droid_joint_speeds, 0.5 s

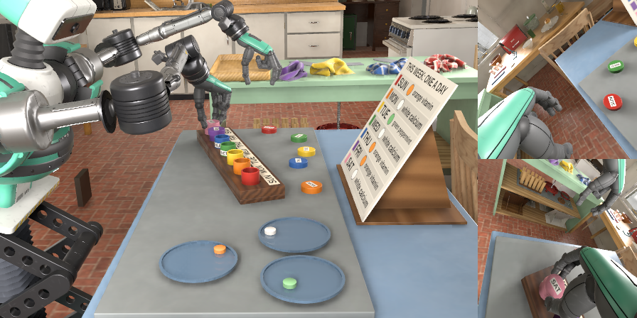R joints 112 1 -83 90 74 -67 38, 459 224 72, 0 0 -100, 57 82 0, 34, tips 14 21 124, 23 69 125, 5 70 125, -10 43 56, -22 42 51. L joints 132 77 -98 92 90 -71 11, 588 422 135, -1 0 -100, -100 8 1, 55, tips 15 -12 124, 24 -82 125, 6 -82 125, -10 -40 66, -22 -39 59. Torso joints 129. Base. Camera 592 -1100 434, -5 94 -33, 100 4 -3

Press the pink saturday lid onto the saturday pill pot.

[-0.04, 0.00, -0.03, 0.00, -0.04, 0.03, 0.01, 0.80, 0.000, 0.000, 0.000, 0.000, 0.000, 0.000, 0.000, 0.000, 0.000, 0.000, 0.000, 0.000, 0.000, 0.000, 0.000, 0.00, -0.01, 0.00, -0.01, 0.00, 0.00, -0.01, 0.43, 0.000, 0.000, 0.000, 0.000, 0.000, 0.000, 0.000, 0.000, 0.000, 0.000, 0.000, 0.000, 0.000, 0.000, 0.000, 0.000, 0.000, 0.000, 0.000]
